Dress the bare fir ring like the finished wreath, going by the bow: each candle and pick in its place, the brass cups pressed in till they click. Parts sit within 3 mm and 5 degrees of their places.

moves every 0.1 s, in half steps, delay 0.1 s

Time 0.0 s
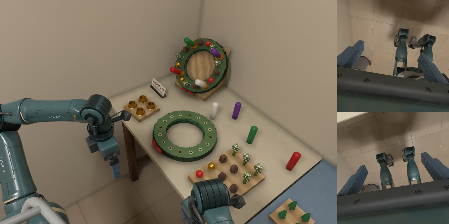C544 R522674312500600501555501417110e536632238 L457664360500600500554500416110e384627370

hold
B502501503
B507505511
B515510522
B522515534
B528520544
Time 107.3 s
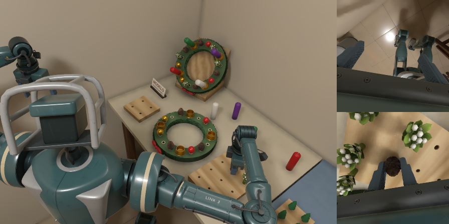C544 R570719397500600500475500403029e563669322 L377664436500600500598500482110e320627389

R490450522
R482452548
R472462574
R465472592
R462480601
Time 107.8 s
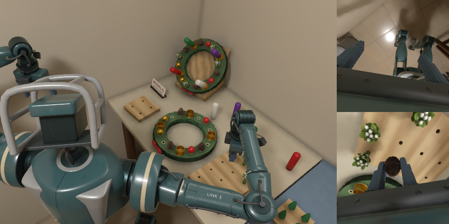C544 R565707409500600500475500403029e568672339 L377664436500600500598500482110e320627389

R461484603
R459484602e498506615 Le500500500
R459484602e488500611
R462486601e481496609
R462490601e473484602 Le499500502
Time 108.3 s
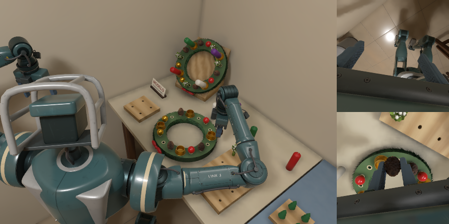C544 R554702437500600500475500403029e567674371 L377664436500600500598500482110e320627389

R459492605e466468594
R458496604e459466590
R460508600e453472589
R464522598e450484579
R471540579
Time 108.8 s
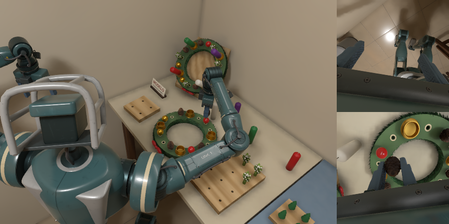C544 R543702464500600499475499403029e555667395 L377664436500600500598500482110e320627389

R482554555501498498500
R492552528
R498540511
R500522500
R501508498
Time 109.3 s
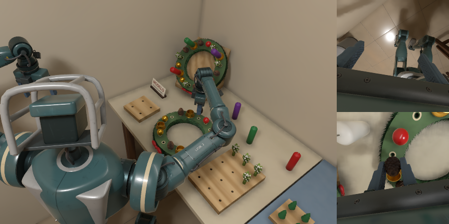C544 R539714475500600499475499403029e551671401 L377664436500600500598500482110e320627389

hold
hold
R500500500
R500504500
R500508500
R500512500
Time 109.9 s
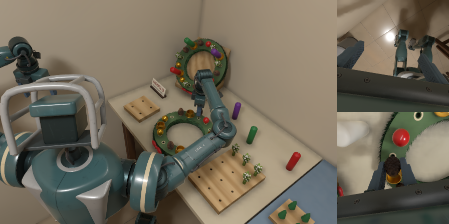C544 R539715475500600500475500403029e551671401 L377664436500600500598500482110e320627389

R500512500
R500510500
R500510500
R500510500
R500510500
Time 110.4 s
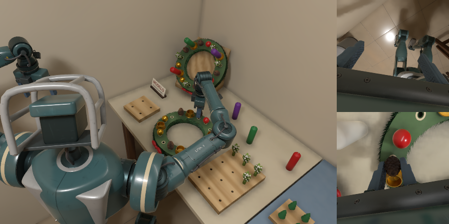C544 R539718475500600500475500403029e551672401 L377664436500600500598500482110e320627389

R500510500
R500510500
R500510500
R500508500
R500506500
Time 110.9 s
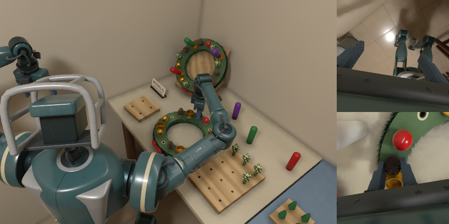C544 R539720475500600500475500403029e552674401 L377664436500600500598500482110e320627389

hold
hold
R500500500500500500510
hold
hold
hold
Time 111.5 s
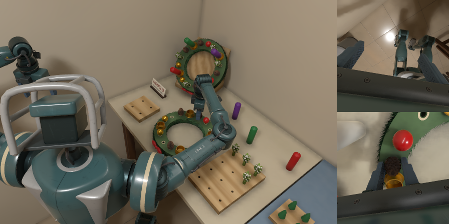C544 R539721475500600500475500403039e552674401 L377664436500600500598500482110e320627389

R500498500
R500488500
R500476500
R500460500
R501446498
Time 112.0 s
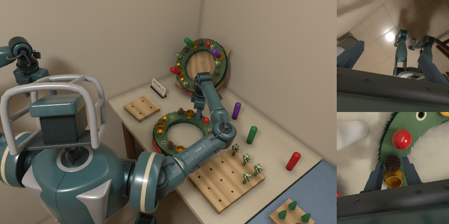C544 R539716475500600500475500403039e551672401 L377664436500600500598500482110e320627389

R511446483
R524456463500498500500
R539468439500494500500
R548480424500492500500
R554490416499492502500
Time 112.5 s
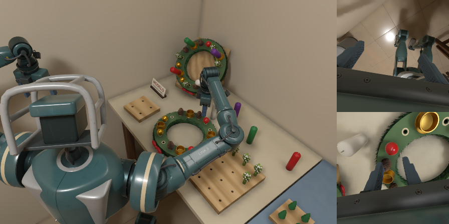C544 R547705463501600500479500402039e559669390 L377664436500600500598500482110e320627389

R555494414499490502509
R555494414500490500500
R555494414500490500500
R555494414499488502500
R555496414499488502500
